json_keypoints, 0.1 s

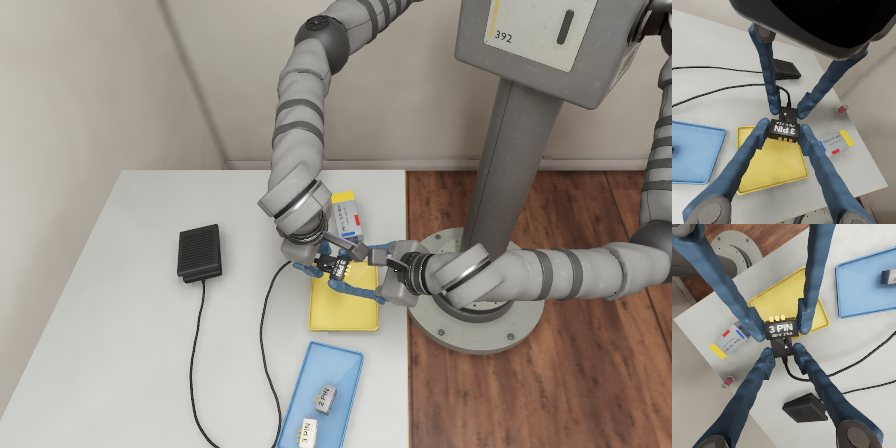R 637 -88 944, -17 -15 -98, 92 34 -21, 29. L 621 -39 936, 19 -82 -54, -92 -35 21, 44. Camera 907 273 1646, -40 -44 -80, -65 75 -9
{"right": {"points": [657.0, -70.8, 1061.0, 614.4, -96.5, 949.0, 659.2, -79.9, 938.9]}, "left": {"points": [598.4, 59.2, 1000.8, 591.6, -50.5, 942.8, 650.4, -28.3, 929.5]}}

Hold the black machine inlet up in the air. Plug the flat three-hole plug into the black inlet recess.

{"right": {"points": [655.6, -67.0, 1062.0, 625.9, -87.1, 947.1, 644.4, -80.2, 942.8]}, "left": {"points": [599.4, 55.1, 1000.7, 597.0, -52.9, 941.8, 646.8, -34.2, 930.5]}}
